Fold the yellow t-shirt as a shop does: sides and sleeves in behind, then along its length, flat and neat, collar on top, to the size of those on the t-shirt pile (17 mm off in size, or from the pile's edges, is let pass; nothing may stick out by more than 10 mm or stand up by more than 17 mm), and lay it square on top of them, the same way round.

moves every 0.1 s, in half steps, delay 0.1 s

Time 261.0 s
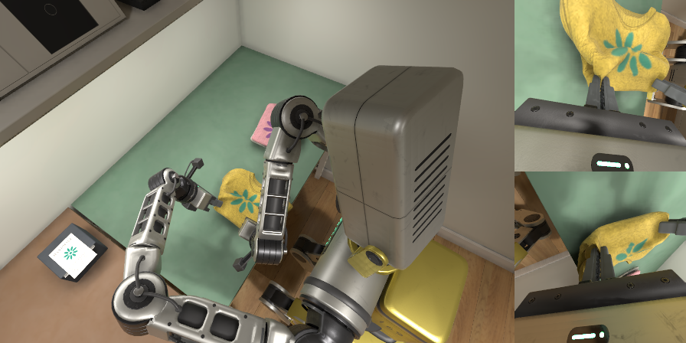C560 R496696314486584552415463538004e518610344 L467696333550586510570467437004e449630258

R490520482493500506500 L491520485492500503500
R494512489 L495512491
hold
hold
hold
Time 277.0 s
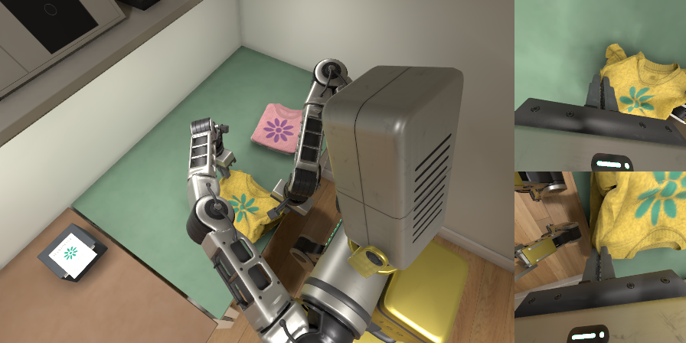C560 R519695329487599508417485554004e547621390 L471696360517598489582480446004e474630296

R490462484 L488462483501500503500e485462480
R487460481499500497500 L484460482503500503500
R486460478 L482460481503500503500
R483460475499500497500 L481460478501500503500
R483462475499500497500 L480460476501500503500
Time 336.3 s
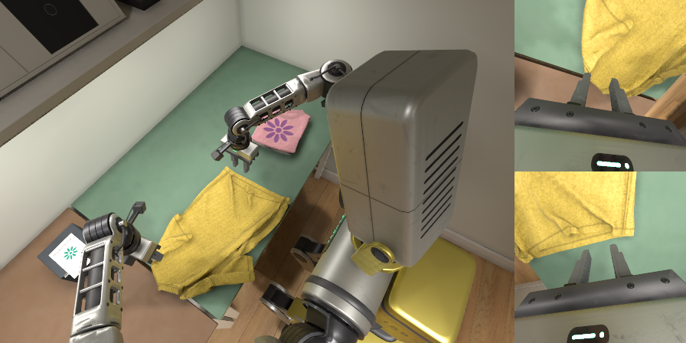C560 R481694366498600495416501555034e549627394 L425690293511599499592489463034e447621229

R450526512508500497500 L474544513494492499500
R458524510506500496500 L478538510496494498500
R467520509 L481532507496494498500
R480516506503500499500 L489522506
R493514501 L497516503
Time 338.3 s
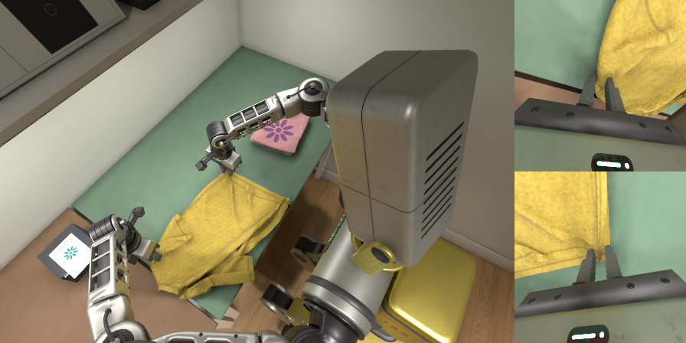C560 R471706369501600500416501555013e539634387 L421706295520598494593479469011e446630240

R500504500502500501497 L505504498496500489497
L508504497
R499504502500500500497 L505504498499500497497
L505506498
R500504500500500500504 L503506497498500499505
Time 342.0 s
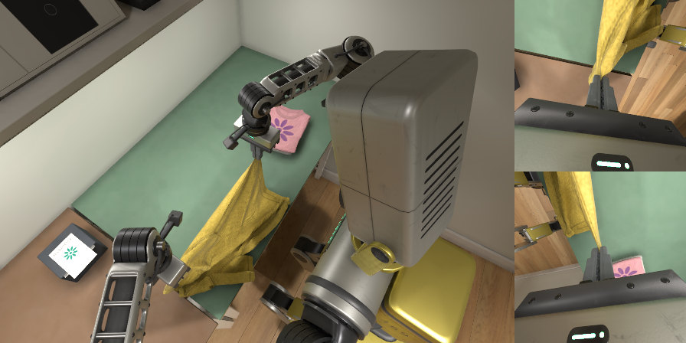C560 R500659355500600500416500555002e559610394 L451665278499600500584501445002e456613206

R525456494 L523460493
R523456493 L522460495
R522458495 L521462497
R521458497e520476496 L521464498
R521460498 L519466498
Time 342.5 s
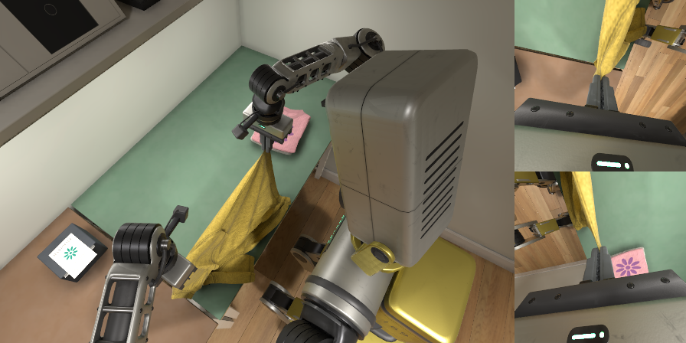C560 R507646353500600500416500555002e565603394 L457653276500600500584500445002e458609205

R521462498 L518468499
R519466498 L515468500
R516468499 L515470500
R513472500 L513476500
R508484502 L507486499
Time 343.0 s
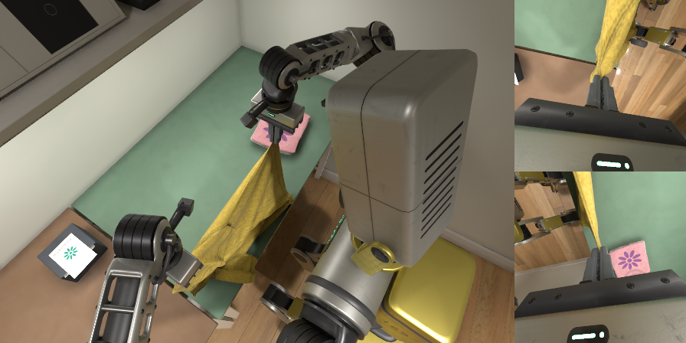C560 R512636352500600500416500555002e568600393 L461645276500600500584500445002e459606206

R504494502
hold
hold
hold
hold
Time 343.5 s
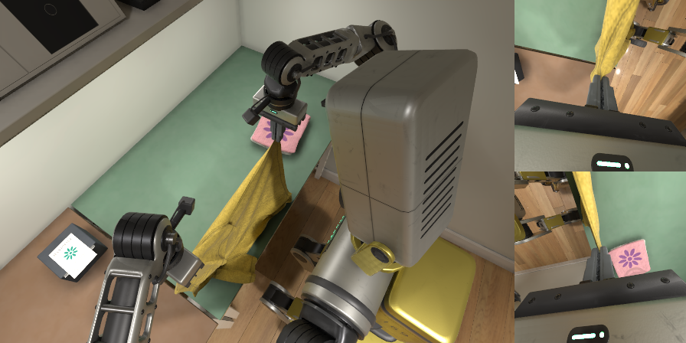C560 R512636353500600500416500555002e569599393 L462645276500600500584500445002e459606206

R500498500 L500498500e503494499
R500492500e500490500 L500490500e503484499
R500478500e500478500 L500478500e503474499
R500466500e500464500 L500466500e500464500
R500454500e501456498 L500454500e500456500
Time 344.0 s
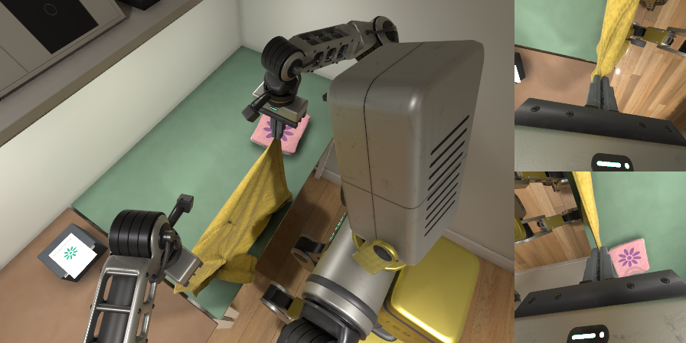C560 R512631353500600500416500555002e569595393 L461640276500600500584500445002e460601206

R500444500e499452497 L500444500e501452503
R500450500e499456497 L500450500e501456503
R500458500e500460500 L500458500e500460500
R500462500e500460500 L500462500e500460500
R500460500e500458500 L500460500e500460500
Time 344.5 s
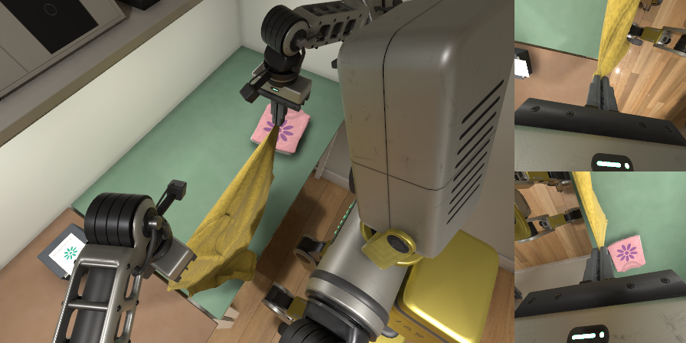C560 R512618353500600500416500555002e569583392 L462627276500600500584500445002e460589206

R500460500e500460500 L500460500e500460500
R500460500e500460500 L500460500e500460500
R500462500e500462500 L500462500e500460500
R500462500e500462500 L500462500e500462500
R500462500e500462500 L500462500e500462500
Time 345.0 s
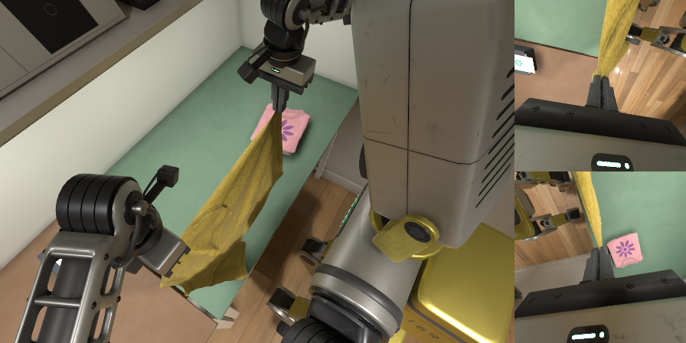C560 R512609353500600500416500555002e569574392 L462617276500600500584500445002e460580206

R500462500e500462500 L500462500e500462500
R500468500e501464503 L500468500e498464499
R500480500e501470503 L500480500e499470497
R500492500
hold
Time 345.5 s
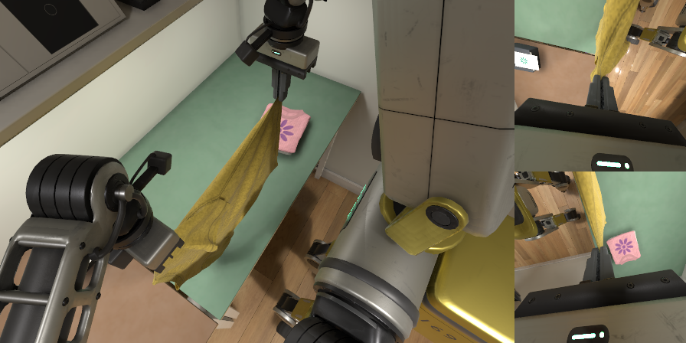C560 R512601353500600500416500555002e569564393 L462610276500600500584500445002e460570206

L500498500
hold
hold
hold
hold
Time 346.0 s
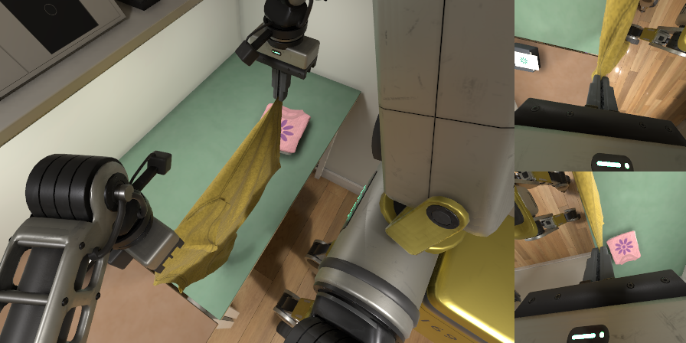C560 R512601353500600500416500555002e569564393 L462610276500600500584500445002e460570206

hold
hold
hold
hold
hold
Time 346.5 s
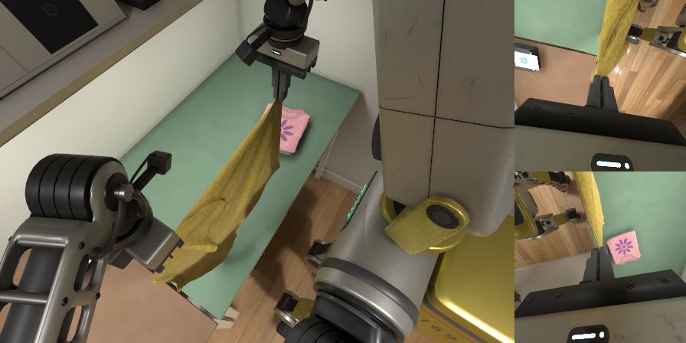C560 R512601353500600500416500555002e569564393 L462610276500600500584500445002e460570206

hold
hold
hold
hold
hold
hold
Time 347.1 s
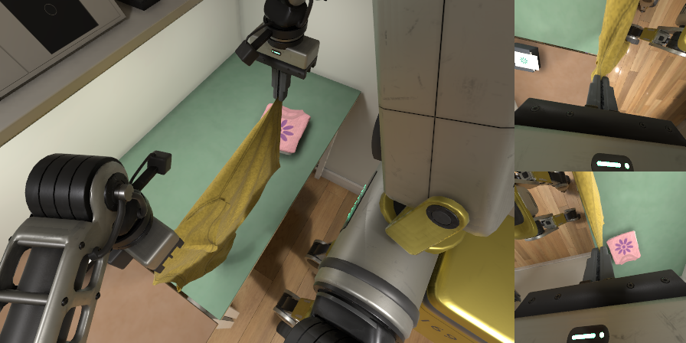C560 R512601353500600500416500555002e569564393 L462610276500600500584500445002e460570206

hold
R512496497499500497500 L511496496499500497500
R526494492496500494500 L523494493496500494500
R534492489494500493500 L533492491494500493500
R535492490494500493500 L536492488495500491500
R538492489493500490500 L539492487495500491500
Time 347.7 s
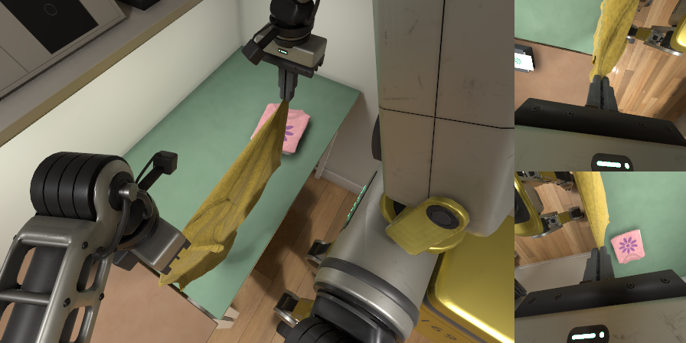C560 R516600351503600498416504555002e571564393 L466609275503600498584496445002e460570206

R540492485494500489500 L540494485493500490500
R542494484494500489500 L542496484492500490500
R545498483493500490500 L543498482494500489500
R545500483492500490500 L545498483494500489500e505494494
R545500483492500488500 L543498482492500490500e504492495
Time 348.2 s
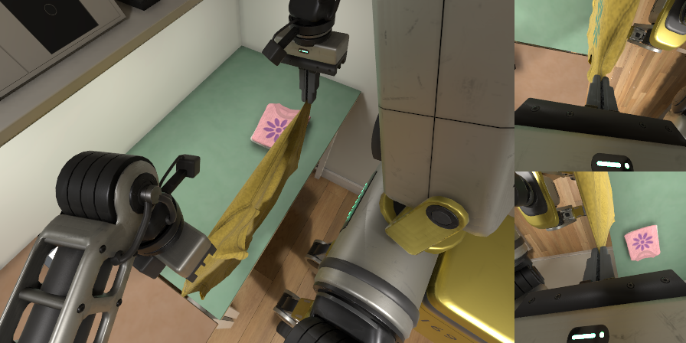C560 R529598347513599492417515554002e576565395 L478607270513599492583485446002e461568205

R542500484494500489500 L541502482492500490500e503494497
R541502483493500490500 L541502482493500490500
R539502483493500490500 L539502483494500489500
R538504484493500490500 L536504484493500490500
R532504488495500491500 L531504486495500491500
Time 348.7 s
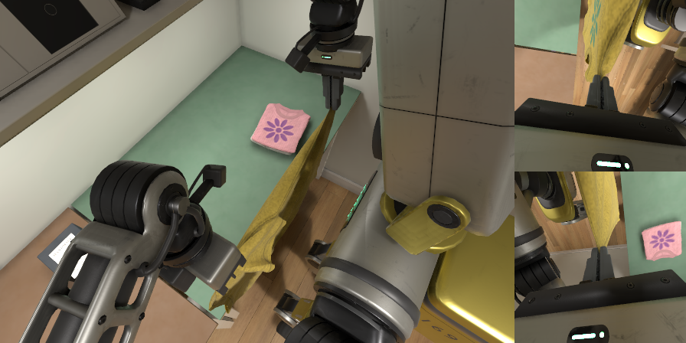C560 R540599342522596486419526553002e580566396 L489608265522596485581474447002e462568204

R527504490494500493500e515500500 L526504487496500494500
R516502494 L514502493
R505500498499500497500
L500500500
hold
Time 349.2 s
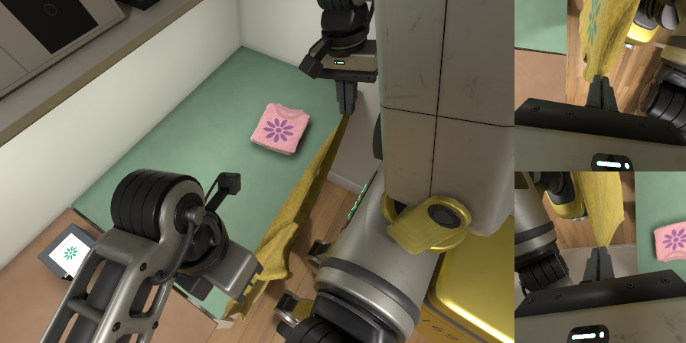C560 R544599340526595483421531552002e582566396 L493608263525595483580470448002e462568204

R500500500
hold
hold
hold
hold
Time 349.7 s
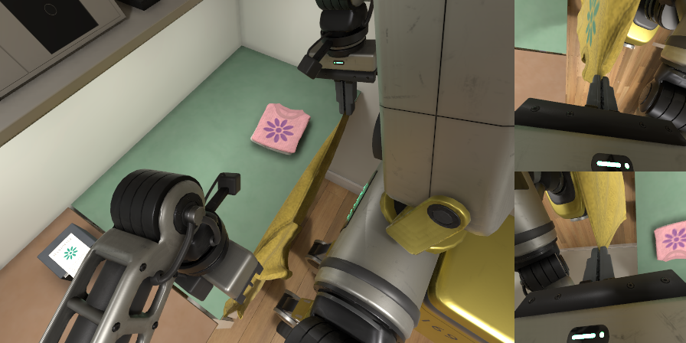C560 R544599340526595483421531552002e582566396 L493608263525595483580470448002e462568203

hold
hold
hold
hold
hold
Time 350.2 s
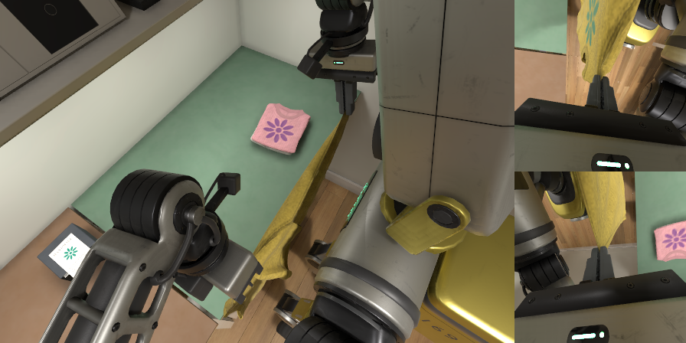C560 R544599340526595483421531552002e582566396 L493608263525595483580470448002e462568203

hold
hold
hold
hold
hold
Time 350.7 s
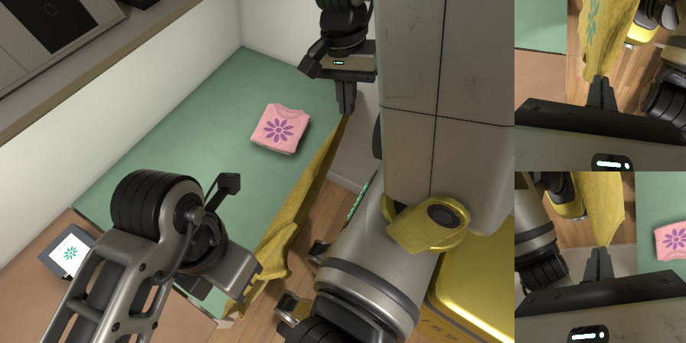C560 R544599340526595483421531552002e582566396 L493608263525595483580470448002e462568203

hold
hold
hold
hold
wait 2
R500506500e500508500 L500506500e503506499
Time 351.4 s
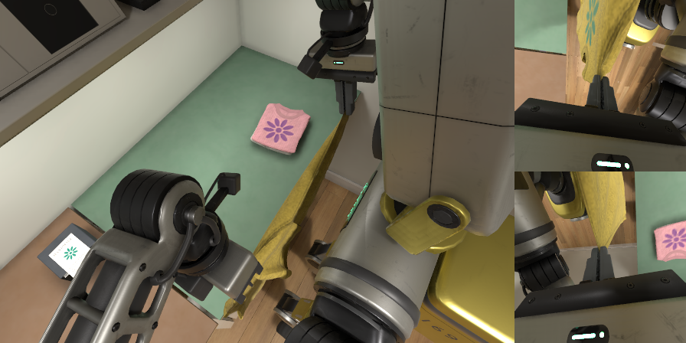C560 R544599340526595483421531552002e582566396 L493608263525595483580470448002e462568203

R500518500e500520500 L500518500e503518499
R500532500e500532500 L500532500e500532500
R500542500e500540500 L500542500e500540500
R500552500e501548503 L500552500e498546499
R500550500e501546503 L500550500e498546499
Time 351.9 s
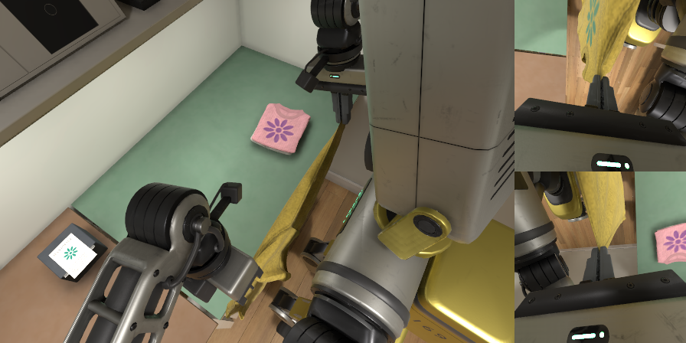C560 R544609340526595483421531552002e582575396 L493618263525595483580470448002e462577203

R500544500e500542500 L500544500e498544499
R500544500e500542500 L498544499e500542500
R500540500e500542500 L498540499e500542500
R500542500e500544500 L500542500e500542500
R500542500e500544500 L500542500e500542500
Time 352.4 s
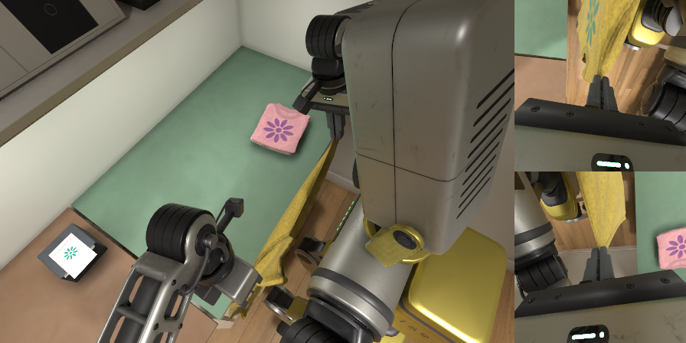C560 R544620340526595483421531552002e582585396 L493629263525595483580470448002e462586203

R500544500e500544500 L500544500e500542500
R500542500e500542500 L500542500e500542500
R500540500e500542500 L501540498e500542500
R500540500e500540500 L501540498e500542500
R500538500e500540500 L500538500e500540500
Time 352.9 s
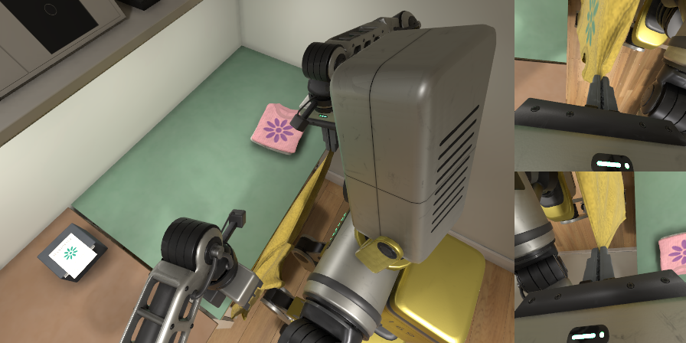C560 R544632340526595483421531552002e582598396 L493641263525595483580470448002e462600203

R500530500e501536498 L500532500e501536503
R500518500e501526498 L500518500e502526501
hold
hold
hold
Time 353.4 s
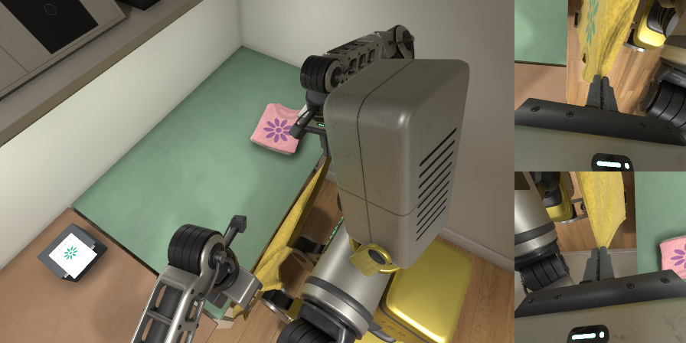C560 R544637340526595483421531552002e582604396 L493646263525595483580470448002e462606203

hold
hold
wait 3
R487502509 L485502509499500497500
R471502520502500501500 L469504519
R460504526 L461506524
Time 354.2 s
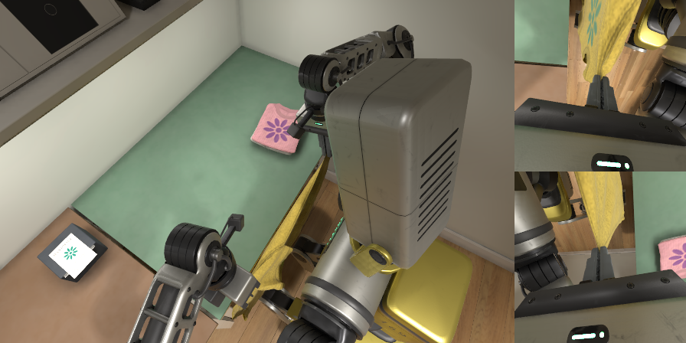C560 R541637342526595483421531552002e580604396 L490646265527595483579468448002e461606205

R459506527 L461506524
R458506529 L461506524
R455508530499500502500 L458508525e493496521
R454508529 L457508527
R454510529e481494493 L456510528
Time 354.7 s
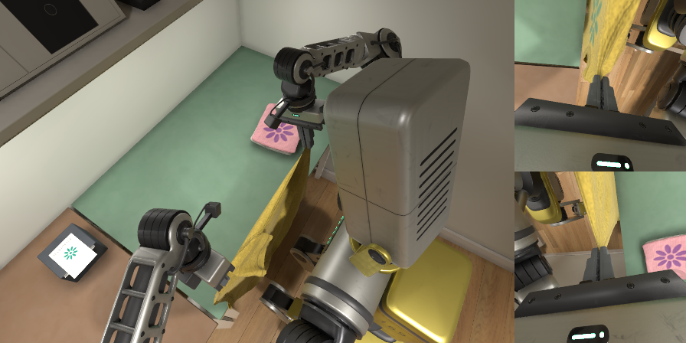C560 R529639350526595483421531552002e574607396 L479648272527595483579468448002e458606210

R451512530e483484490 L454512528
R450514532e480490491 L454514528500502500500
R449514534e476490489 L454514528
R449516534e474492490 L452514529
R449516534e471498491 L452514529
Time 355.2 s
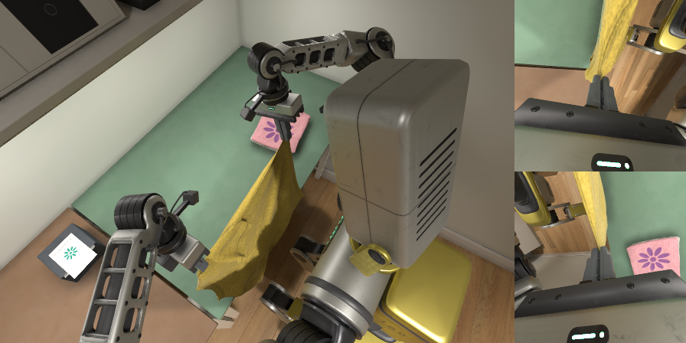C560 R516642359526595483421531552002e568604394 L467651280527595482579468447002e455606218

R449520534502500501500e467498489 L454518529501500503500
R447524535503500503500e471492487 L454522529503500503500
R447526533504500506500e470498489 L452524529504500506500
R447530533504500506500e470508493 L453526527504500506500
R447534535504500506500 L454528529505500509500
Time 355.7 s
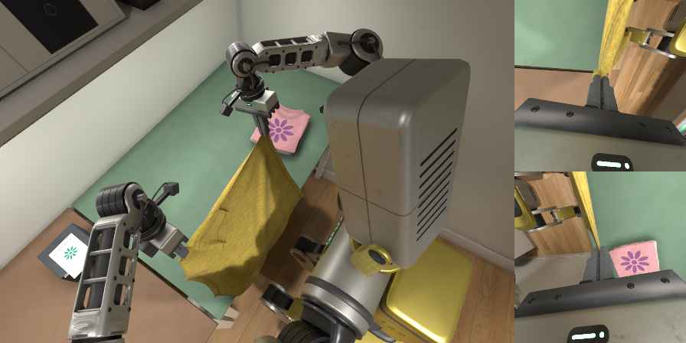C560 R503648367523596485420528553002e561603391 L455656287524596484580471447002e453608224

R447538535505500509500 L454532529505500509500
R449540534507500510500 L454534528505500509500
R450540532507500510500 L454534528507500510500
R450540532507500510500 L455534526507500510500
R451540530507500510500 L455536526507500510500
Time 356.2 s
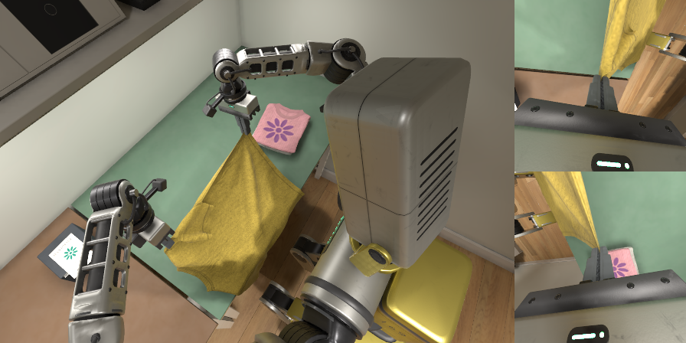C560 R489659377516598489418519554002e553608390 L443665295517598489582480446002e451611230

R453542531507500510500 L457536527507500510500
R455544530507500510500 L457536527507500510500
R457544531508500510500 L458538525507500510500e496508523
R456544528508500512500 L461540524505500509500
R459546527506500511500 L462540525507500510500
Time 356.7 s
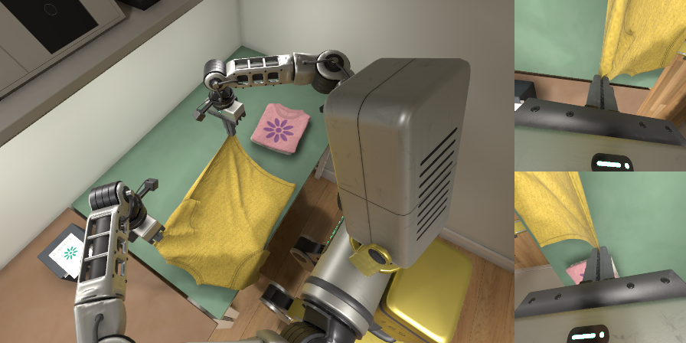C560 R476671386506600496417507555002e545616388 L430676302508600495583491445002e449615237

R460546526507500510500 L463540523507500510500
R462546525508500510500 L464540521505500509500
R463546523508500512500 L464542521505500509500
R465548524508500512500 L467542520505500509500
R468546523507500510500 L469538521505500509500
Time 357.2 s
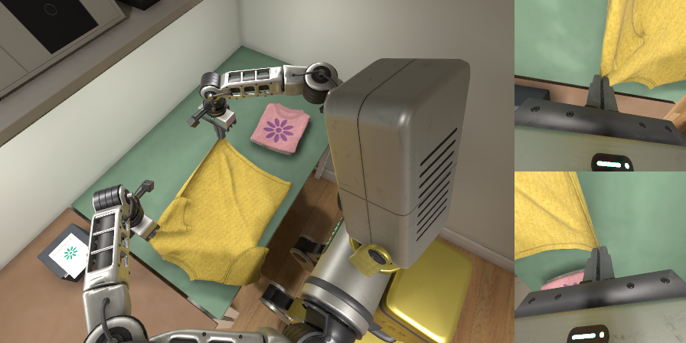C560 R466684392497600502416496555002e539623386 L421688308500600500583500445002e447621242

R469544521507500510500 L469536519506500507500
R470542522505500509500 L472536518506500507500
R471540520506500507500 L472536518504500506500
R472538518506500507500 L473534516502500505500
R473538516506500507500 L475534515502500505500
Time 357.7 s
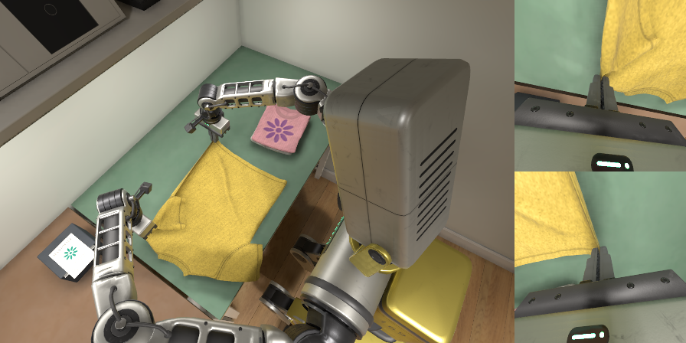C560 R458696398490599507417488554002e534631383 L413697313495600504583506445002e447627248

R477536516506500507500 L478532514504500506500
R481532513504500506500 L481528513
R487520509502500505500 L488516508
hold
hold
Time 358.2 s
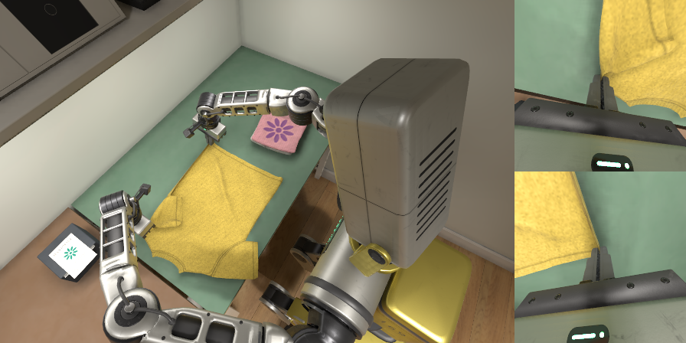C560 R453702400485598510418482554002e531636380 L409703316492600505583509445002e447631252

hold
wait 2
L497502501500500500510
L495506502500500500512
L495508502498500499500
L495506502499500497509
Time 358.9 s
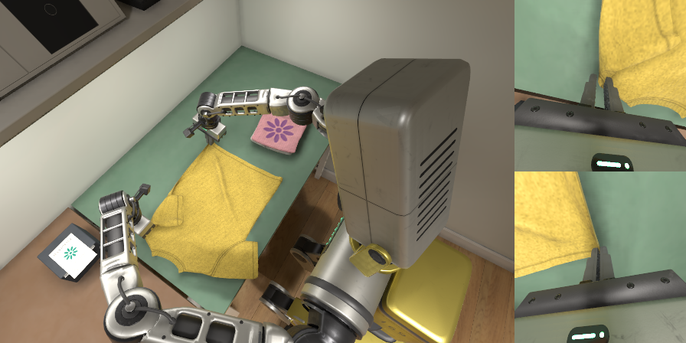C560 R453702400485598510418482554002e531636380 L409704316492600505583509445014e447631252

L494504504
L490500502500500500509
L489498504
L490494502
L491482500
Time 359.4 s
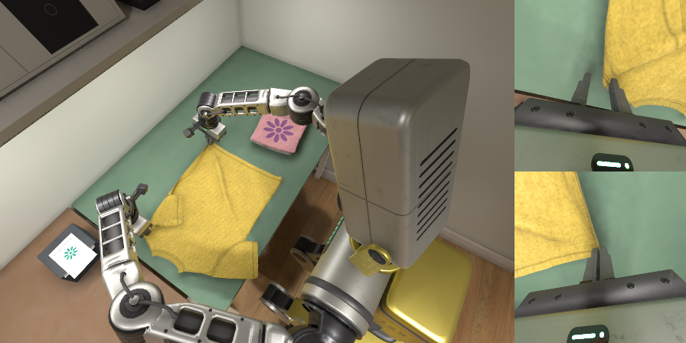C560 R453702400485598510418482554002e531636380 L406704317493600505583508445032e448633255

L495468498499500497500
L498464499
L504470502497500497500
L522476506
L540480509497500497500
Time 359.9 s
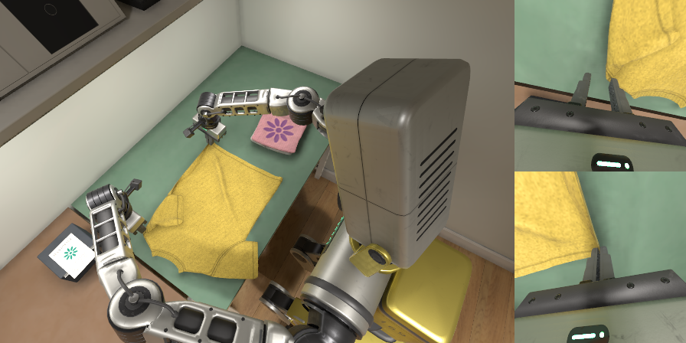C560 R453702400485598510418482554002e531636380 L406697317496600503583505445032e448629256

L554486512
L560492512497500497500
L556496512
L552502511497500497500e502486501
L549508509
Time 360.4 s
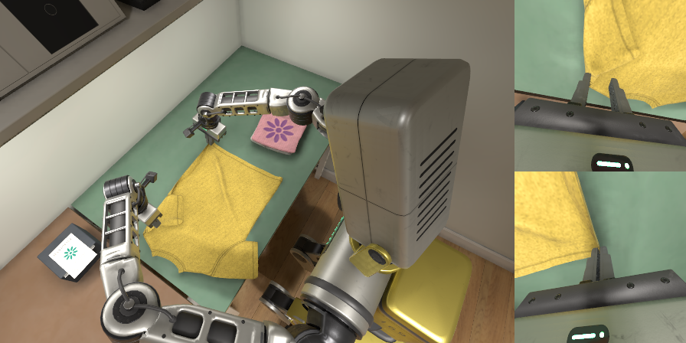C560 R453702400485598510418482554002e531636380 L421694320498600501583503445032e448625254

L544512509500500496500
L537516506
R500500500 L531516505497500497500
L519510502
L508504502
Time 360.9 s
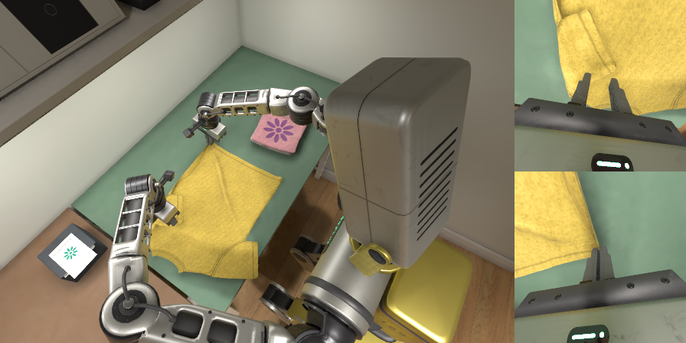C560 R453702400485598510418482554002e531635380 L431697322500600500583499444032e448625254

hold
hold
hold
L499504502
L499510502
L500514504
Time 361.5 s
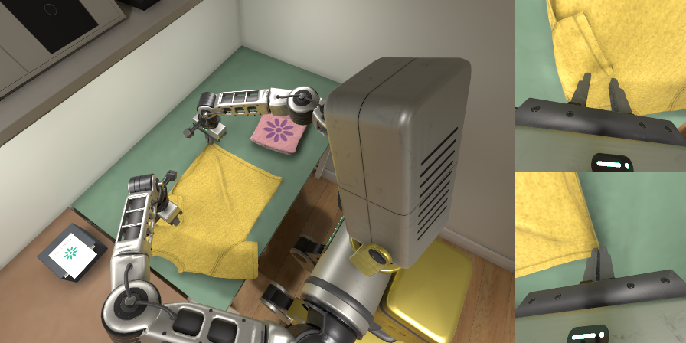C560 R453702400485598510418482554002e531635380 L431699322501600499583499444032e448626255

L500516504
L499518506502498501500
L499520506
L500518504
L500516504
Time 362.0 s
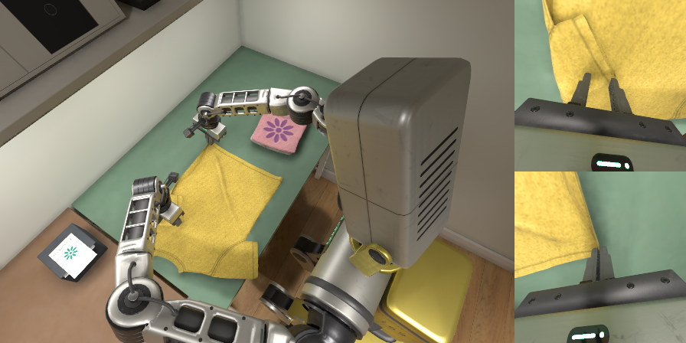C560 R453702400485598510418482554002e531635380 L431703323500600500584500445032e448628256

L500514504
L498512504
L499506502
hold
L500502500500500500496
hold
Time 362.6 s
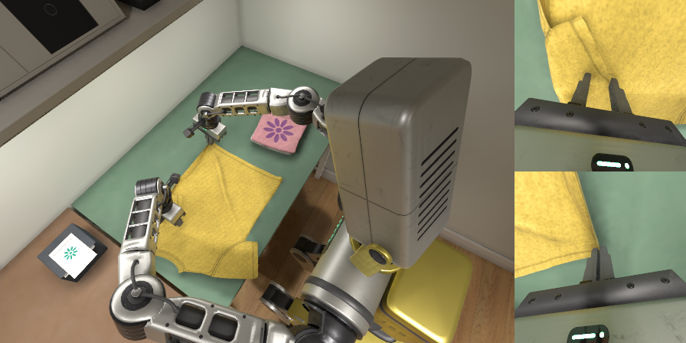C560 R453702400485598510418482554002e531635380 L431705324500600500584500445032e448630257

hold
hold
L500502500500500500494
hold
L500502500500500500495
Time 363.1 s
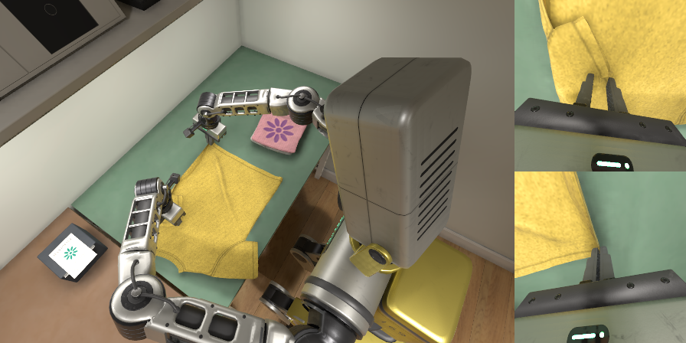C560 R454702400485598510418482554002e531635380 L431706324500600500584500445023e448630257

hold
L500502500500500500495
hold
L500502500500500500495
hold
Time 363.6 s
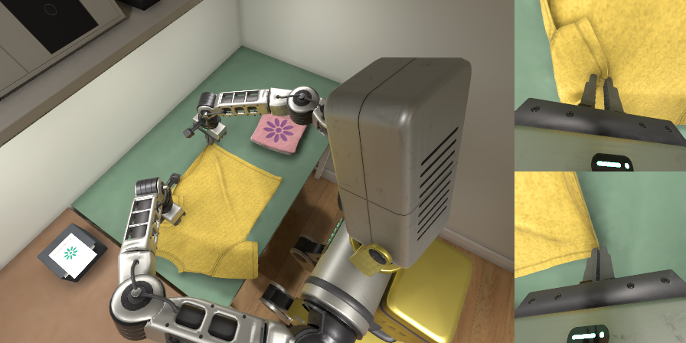C560 R453702400485598510418482554002e531635380 L431706324500600500584500445009e448630257

L500502500500500500497
hold
hold
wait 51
R503492499 L501494498
R506484496502500501500 L503484497501500503500
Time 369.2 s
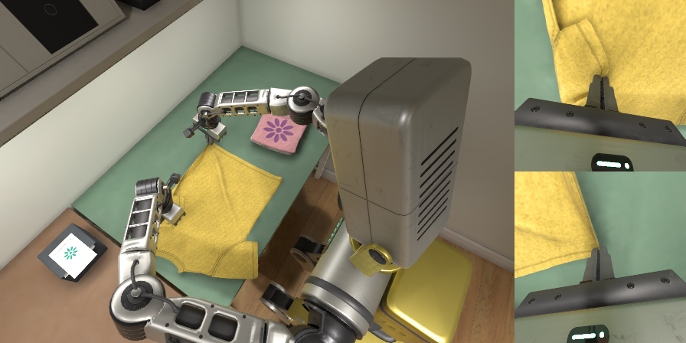C560 R454702400485598510418482554002e532635381 L431705324500600500584500445003e448629257

R509478495 L504480495
R511478494501500503500 L507480494503500503500
R514480493503500503500 L508480493503500503500
R515482491503500503500 L509480491502500505500
R516482490503500503500 L511482490504500506500
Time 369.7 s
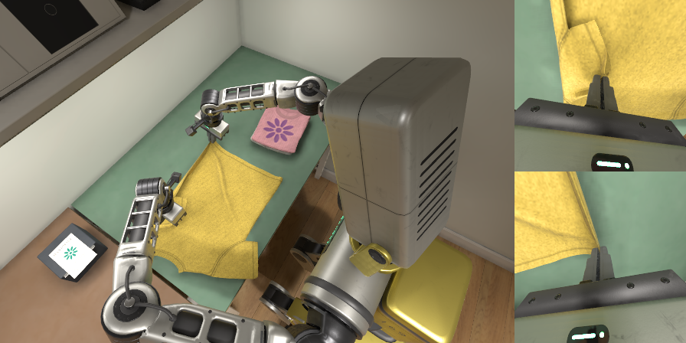C560 R457696398483598512418479554002e537630386 L433700322496600502583505445003e448625253

R521486488502500505500 L514484489506500507500
R525486485504500506500 L516484485506500507500
R525488483504500506500 L518486484505500509500
R525490483504500506500 L519490482507500510500e502478472
R527496484504500506500 L521492483507500510500
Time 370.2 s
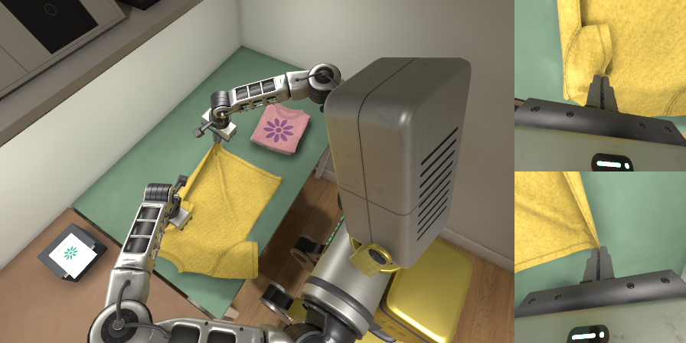C560 R463692394477596515420473553002e546624391 L437696318488599508583514446003e448620245

R527500484503500508500 L520498485507500510500
R526504486505500509500 L518504484507500510500
R526508486506500507500 L518506484507500510500
R525514485505500504500 L518506484505500509500
R522516486504500506500 L517510486505500509500
